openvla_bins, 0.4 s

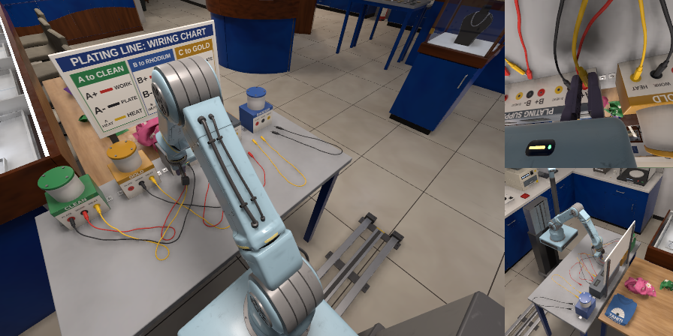R -275 13 851, -17 52 84, -76 47 -45, 10. Base. Camera 715, 0 -69 -73

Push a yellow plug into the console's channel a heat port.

167 104 166 128 128 128 0 128 128 128
